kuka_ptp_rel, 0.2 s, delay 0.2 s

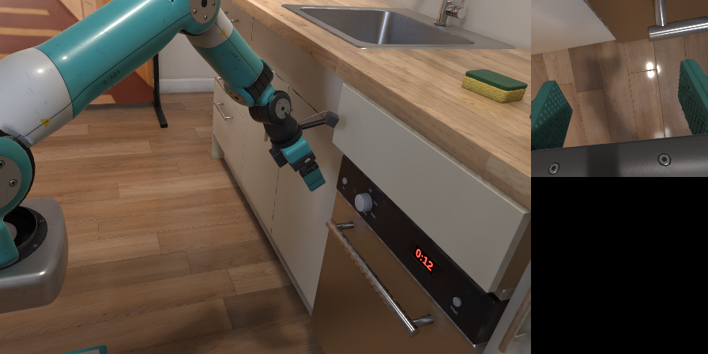R joints -34 59 82 18 10 26, 794 178 680, 54 -1 -84, 0 -100 0, 94. Torso joints 505. Camera 375 -598 1165, 33 80 -50, 94 -33 9

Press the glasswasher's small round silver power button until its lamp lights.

END
